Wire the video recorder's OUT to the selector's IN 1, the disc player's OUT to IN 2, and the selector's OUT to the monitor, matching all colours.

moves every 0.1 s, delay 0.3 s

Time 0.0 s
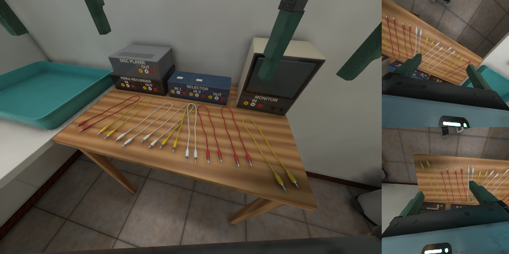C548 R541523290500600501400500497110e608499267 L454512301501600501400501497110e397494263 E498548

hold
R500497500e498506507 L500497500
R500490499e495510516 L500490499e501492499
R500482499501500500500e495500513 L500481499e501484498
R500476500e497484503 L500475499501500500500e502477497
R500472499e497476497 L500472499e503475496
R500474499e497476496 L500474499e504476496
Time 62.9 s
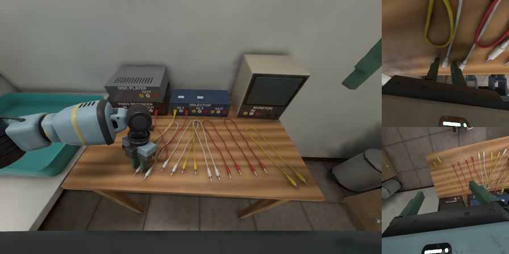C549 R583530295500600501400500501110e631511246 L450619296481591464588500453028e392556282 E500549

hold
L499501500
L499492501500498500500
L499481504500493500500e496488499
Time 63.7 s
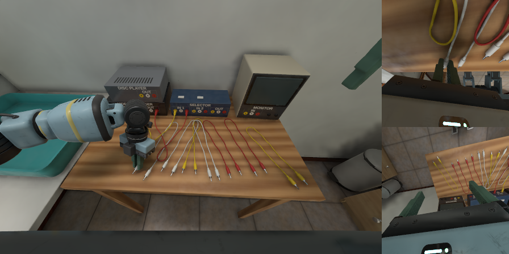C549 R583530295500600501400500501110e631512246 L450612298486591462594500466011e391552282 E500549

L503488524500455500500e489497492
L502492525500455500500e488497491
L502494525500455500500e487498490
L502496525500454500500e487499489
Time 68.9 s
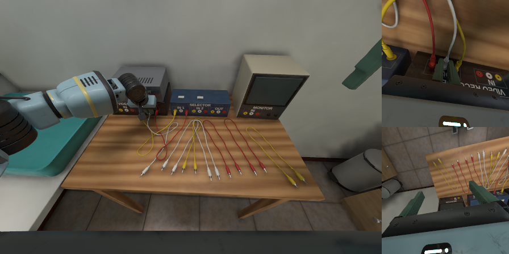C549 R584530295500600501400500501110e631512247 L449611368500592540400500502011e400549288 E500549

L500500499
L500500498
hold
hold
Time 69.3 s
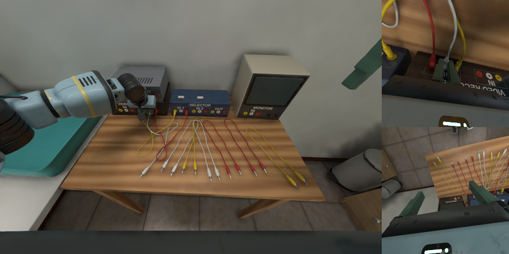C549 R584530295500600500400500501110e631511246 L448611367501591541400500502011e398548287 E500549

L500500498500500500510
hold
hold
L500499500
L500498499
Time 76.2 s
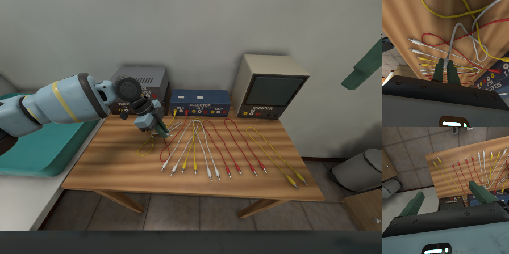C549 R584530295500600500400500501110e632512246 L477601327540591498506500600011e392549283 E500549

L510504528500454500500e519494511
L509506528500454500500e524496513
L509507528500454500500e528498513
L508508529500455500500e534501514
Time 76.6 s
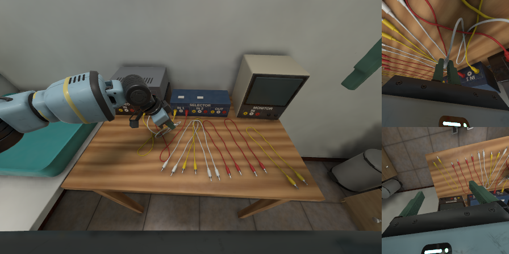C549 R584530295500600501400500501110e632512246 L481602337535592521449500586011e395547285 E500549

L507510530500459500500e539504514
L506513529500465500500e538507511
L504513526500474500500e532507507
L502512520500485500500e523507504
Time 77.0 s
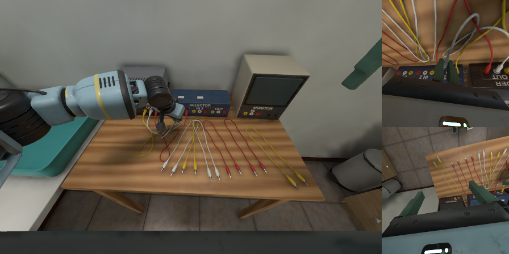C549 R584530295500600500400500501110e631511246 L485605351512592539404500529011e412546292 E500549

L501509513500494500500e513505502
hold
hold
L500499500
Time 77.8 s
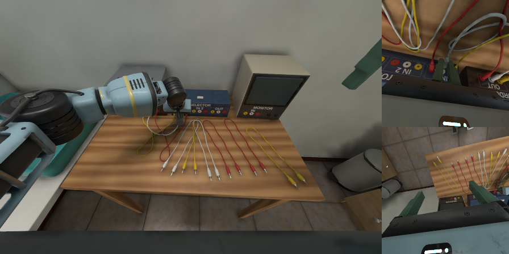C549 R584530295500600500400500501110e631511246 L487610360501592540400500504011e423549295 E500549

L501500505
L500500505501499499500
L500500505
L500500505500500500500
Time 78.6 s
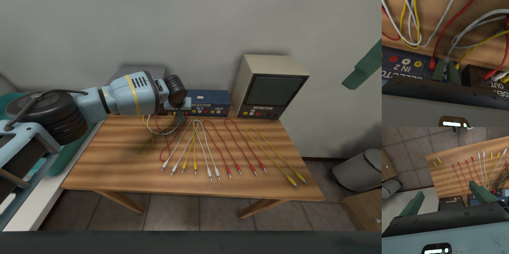C549 R584530295500600501400500501110e632512246 L487610364502592540400500504011e425550295 E500549

hold
L500500509
L500500510
hold
hold
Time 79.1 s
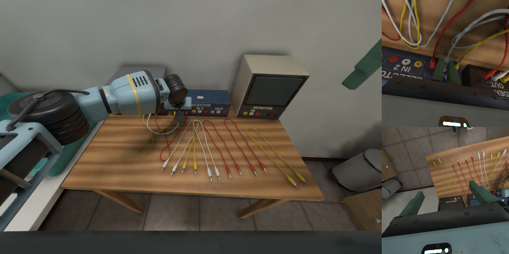C549 R584530295500600501400500501110e632512247 L487610364501592539400500503011e426550296 E500549

L500500504
L500499499
L500498498
L500498499
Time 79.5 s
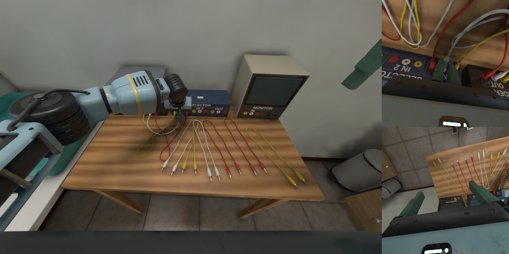C549 R584530295500600501400500501110e632512246 L487610364501592539400500503011e426550295 E500549

L500498501
L500499503
L500500505
L500500506
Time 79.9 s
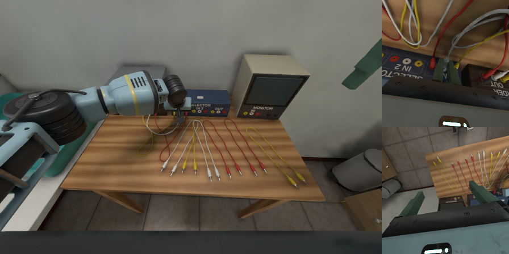C549 R584530295500600500400500501110e631511246 L487610363502591541400500504011e425550295 E500549

L500500507
hold
hold
L500502502
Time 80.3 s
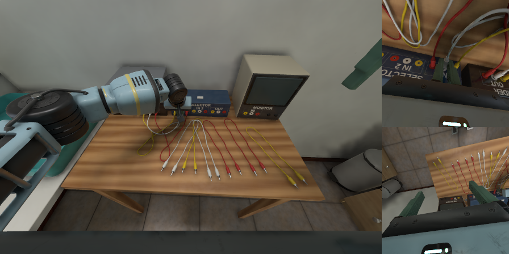C549 R584530295500600501400500501110e632512247 L487609364501592539400500504011e426550296 E500549

L500503499
L500505498
L500505499
L500502501
L500500502
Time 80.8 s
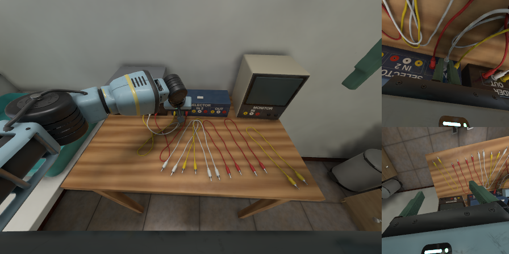C549 R583530295500600500400500501110e631511246 L487610363502591540400500504011e425550295 E500549

L500500504
L500500505
L500499505
hold
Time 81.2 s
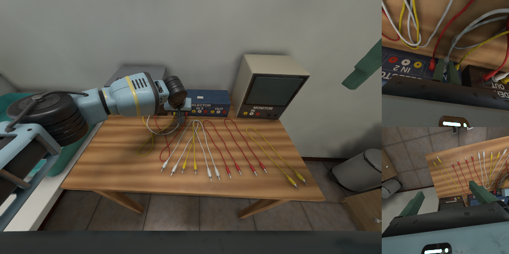C549 R584530295500600500400500501110e631511246 L487611364502591540400500504011e426551295 E500549

hold
L500500506500500500500
L500500510
L500500511502500500500
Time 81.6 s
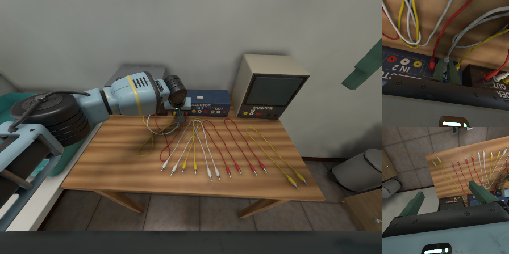C549 R584530295500600501400500501110e631511246 L487611365502592540400500504011e426551295 E500549

L500501514506500500500
L500501514e502498500
L500501514
L499500514502500499500
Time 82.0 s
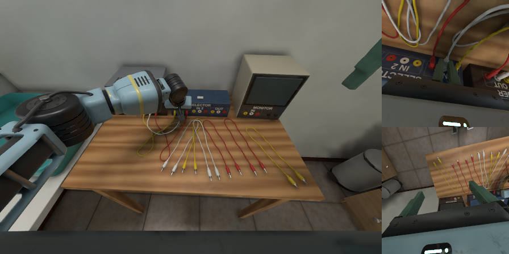C549 R584530295500600501400500501110e632512247 L487611366501592539400500504011e428551296 E500549

L499500511500500500500
L500501510500500500500
hold
L500501510
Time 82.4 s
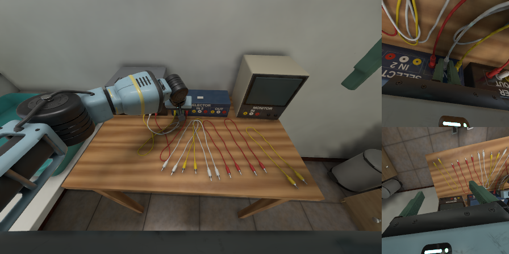C549 R584530295500600501400500501110e632512247 L488611368501592540400500504011e429551296 E500549

hold
hold
L499501507502500499500
L499501504501500499500
L500501501
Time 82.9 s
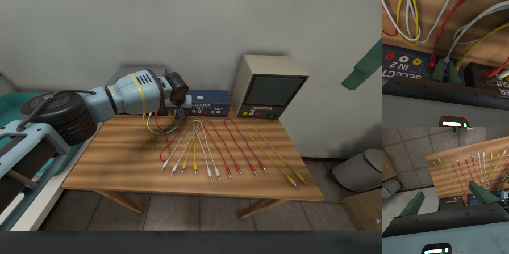C549 R584530295500600501400500501110e632512247 L488611368501593538400499504011e430551296 E500549

L500501499
hold
L500500499
hold
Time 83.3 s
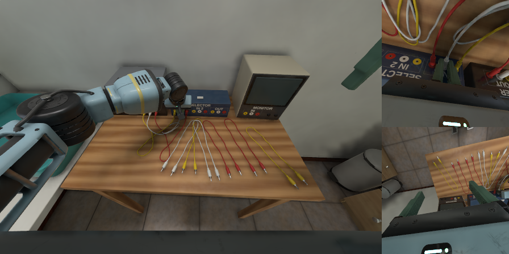C549 R584530295500600500400500501110e632512246 L487611367502592538400500504011e429551295 E500549

hold
L500500498500500500510
hold
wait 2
L500495498500501500500
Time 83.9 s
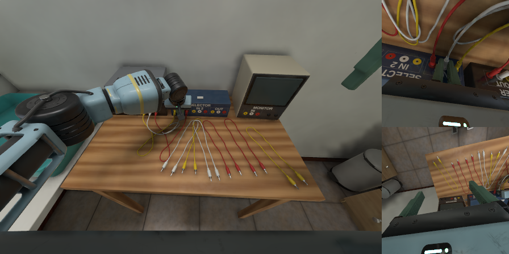C549 R584530295500600500400500501110e631512246 L487611366502592538400500504020e428551295 E500549

L501487493500503500500
L503479484500513500507
L507474474500526500500e472485496
L510476468500537500500e470487495
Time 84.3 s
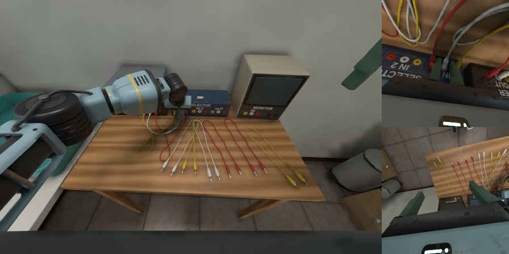C549 R583530295500600500400500501110e631512246 L487609366502592539400500505021e427549295 E500549

L512483466500543500500e473494494
L513490466500546500500e478500494
L513493466500547499500e483503495
L512496466500547499500e488506496
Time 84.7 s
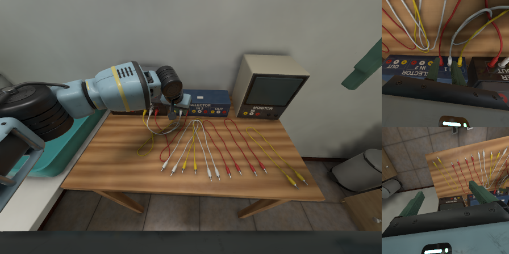C549 R584530295500600500400500501110e632511246 L491600354517592535411500545028e415544293 E500549

L511498466500546500500e493507497
L511498466500546500500e501507500
L510500466500547500500e505509501
L509501466500547499500e508508502
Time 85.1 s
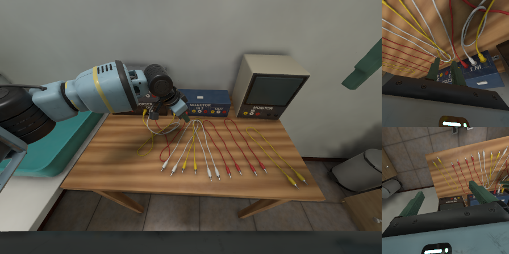C549 R584530295500600500400500501110e632511246 L496597339536592516460500592028e409546291 E500549

L509502466500547499500e514507504
L508504465500547500500e518506505
L507504466500547500500e520505505
L506505467500546500500e523505505
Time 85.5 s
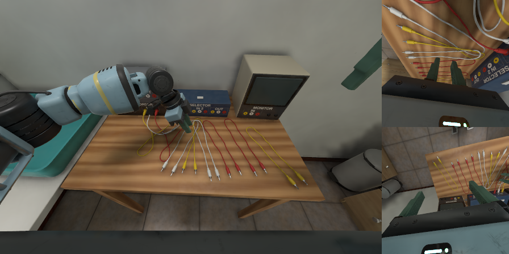C549 R584530295500600500400500501110e632512246 L500597325538592489528500596028e413550292 E500549

L505508468500545500500e524505504
L504511470500542499500e522506503
L503514474500536500500e520507502
L502515481500527500500e518507502
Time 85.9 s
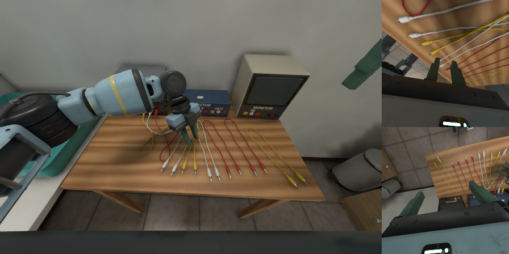C549 R584530295500600500400500501110e631511246 L502599312525592469578500563028e419551294 E500549

L502516489500517500500e511506500
L501513495500508500500
L500507498500503500500
hold
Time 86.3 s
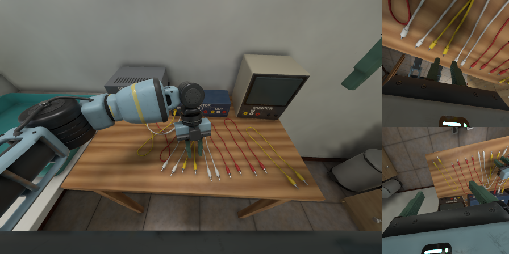C549 R584530295500600500400500501110e631511246 L503605300505591460599500512028e429555295 E500549

hold
hold
L500504498500501500500
L501509496500502500500
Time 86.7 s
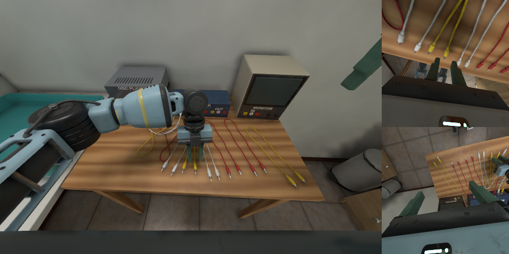C549 R584531295500600500400500501110e632512246 L504608300503591460600500507028e430556295 E500549

L501515496500502500500
L500518497500502500500
L500519498
L500517499
L500513500
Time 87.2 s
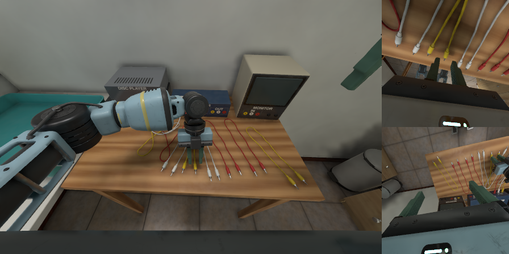C549 R584531295500600500400500501110e632512246 L504613298502591460600500504028e430559294 E500549

L500508500
L501503500
L500502500
hold
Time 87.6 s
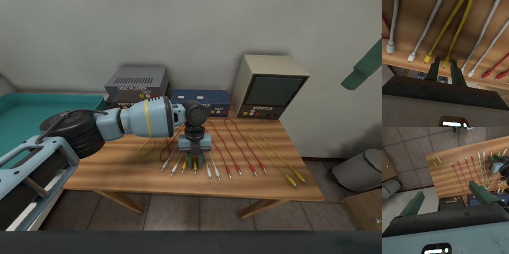C549 R584531295500600500400500501110e632512246 L504619298502591459600500504028e431562294 E500549

hold
L500502500500500500472
hold
hold
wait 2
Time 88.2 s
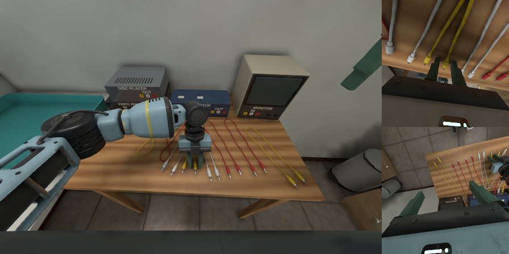C549 R584531295500600500400500501110e632512246 L504619298501591459600500504021e431562294 E500549

hold
L501496500
L502486501500497500500
L502474508500487500500e492485503
L502467517500474500500e485482502
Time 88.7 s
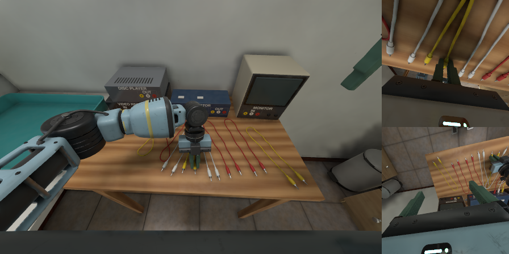C549 R584531295500600500400500501110e632512246 L504619298501591459600500504011e431562294 E500549

L503468524500462500500e480485500
L504476527500456499500e477489498
L503485529499453499500e477494497
L503490530499452500500e480494497
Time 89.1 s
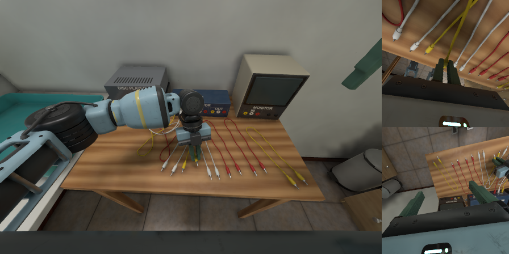C549 R583530295500600501400500501110e631511246 L505606304515592463593500538011e425556294 E500549

L502494530500453500500e483494497
L502496530500453500500e486493497
L501498530500452500500e490494498
L500500529500452500500e493492499
